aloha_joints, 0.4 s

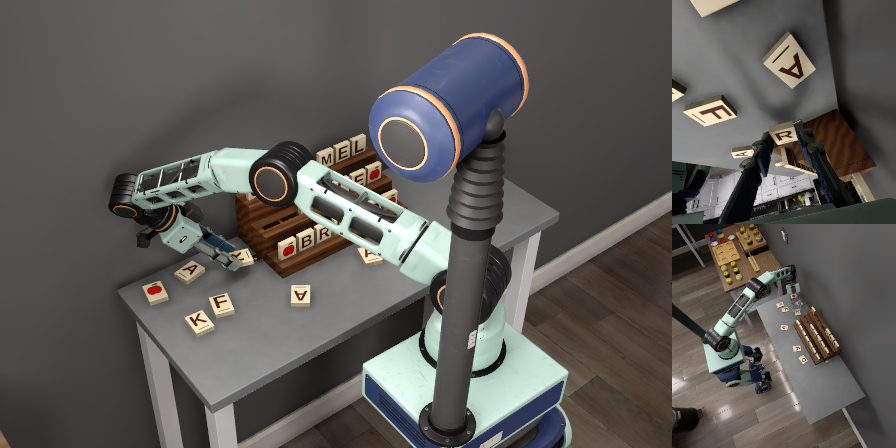R joints -25 68 9 50 -38 93 -35, 583 146 61, -12 -64 -76, 97 -24 5, 39. Torso joints 383. Base. Camera -667 789 1245, 63 -47 -62, -59 -80 0
[-0.438, 1.194, 0.164, 0.878, -0.661, 1.615, -0.611, 0.28, 0.383, 0.000, 0.000, 0.000]

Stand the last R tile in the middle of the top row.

[-0.395, 0.749, 0.111, 1.460, -0.674, 1.223, -0.205, 0.22, 0.383, 0.000, 0.000, 0.000]
